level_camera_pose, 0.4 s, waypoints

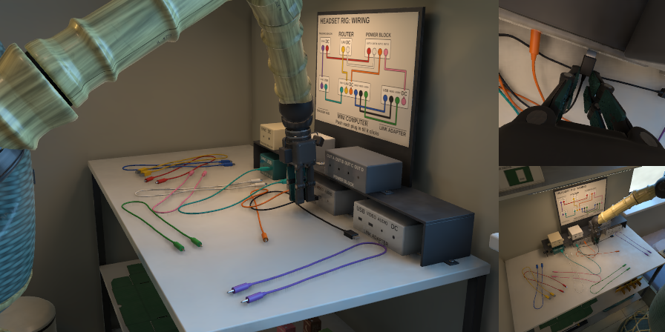R 131 417 1286, 8 100 3, 41 0 -91, 19. Camera 464, 0 26 97, 100 1 0
R533604571508600503541500409019

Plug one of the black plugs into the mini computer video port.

R536604573508600503541500409000
